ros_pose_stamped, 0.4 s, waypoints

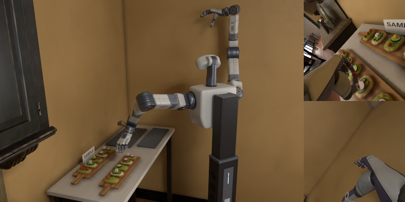R 376 -179 955, 58 37 -72, 63 36 69, 96, tips 15 -12 123, 21 106 124, 4 106 125, -13 107 122, -28 104 102. L 151 627 100, 0 0 -100, 53 -85 0, 4, tips 18 -33 106, 18 -59 108, 7 -44 67, -10 -42 60, -21 -40 54. Base. Camera -1402 1080 871, 89 -39 -25, -41 -91 -2
right_pose: {position: {x: 0.3757, y: -0.1788, z: 0.9554}, orientation: {x: 0.460, y: 0.807, z: 0.329, w: 0.172}}
right_gripper: {position: 0.0960}
right_thumb: {thumb_x: 0.0149, thumb_y: -0.0120, thumb_z: 0.1231}
right_index: {index_x: 0.0211, index_y: 0.1056, index_z: 0.1242}
right_middle: {middle_x: 0.0039, middle_y: 0.1063, middle_z: 0.1253}
right_ring: {ring_x: -0.0125, ring_y: 0.1067, ring_z: 0.1216}
right_little: {little_x: -0.0281, little_y: 0.1044, little_z: 0.1022}
left_pose: {position: {x: 0.1508, y: 0.6265, z: 0.1003}, orientation: {x: 0.961, y: 0.278, z: -0.002, w: 0.002}}
left_gripper: {position: 0.0035}
left_thumb: {thumb_x: 0.0178, thumb_y: -0.0329, thumb_z: 0.1061}
left_index: {index_x: 0.0181, index_y: -0.0592, index_z: 0.1081}
left_middle: {middle_x: 0.0066, middle_y: -0.0437, middle_z: 0.0670}
left_ring: {ring_x: -0.0103, ring_y: -0.0419, ring_z: 0.0600}
left_little: {little_x: -0.0212, little_y: -0.0405, little_z: 0.0541}
base: {forward: 0.0000, left: 0.0000, turn_left: 0.000}

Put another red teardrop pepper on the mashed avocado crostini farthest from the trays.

right_pose: {position: {x: 0.3758, y: -0.1789, z: 0.9553}, orientation: {x: 0.460, y: 0.807, z: 0.329, w: 0.172}}
left_pose: {position: {x: 0.0193, y: 0.7047, z: 0.0938}, orientation: {x: 0.929, y: 0.371, z: -0.002, w: 0.001}}
left_gripper: {position: 0.0003}
left_thumb: {thumb_x: 0.0177, thumb_y: -0.0344, thumb_z: 0.1052}
left_index: {index_x: 0.0186, index_y: -0.0559, index_z: 0.1067}
left_middle: {middle_x: 0.0066, middle_y: -0.0438, middle_z: 0.0667}
left_ring: {ring_x: -0.0105, ring_y: -0.0419, ring_z: 0.0596}
left_little: {little_x: -0.0215, little_y: -0.0405, little_z: 0.0532}
base: {forward: 0.0001, left: 0.0000, turn_left: 0.000}
